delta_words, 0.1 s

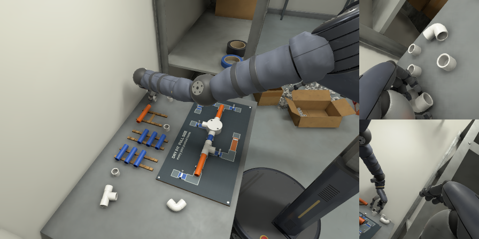R 465 549 736, -86 50 11, -50 -86 6, 96, tips 15 -12 123, 21 106 124, 4 106 125, -13 107 122, -28 104 102. L -136 677 780, -19 98 8, -39 0 -92, 23, tips 15 -20 124, 15 -74 126, 6 -43 74, -10 -40 66, -22 -40 59. Camera 700, -1 73 68, 100 1 0

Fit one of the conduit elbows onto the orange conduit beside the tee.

R right 0 tipaway 0t500500500i500500500m500500500r500500500l500500500 L left 1 down 3 tipaway 0 open 1t500500500i500500500m500500500r500500500l501500499
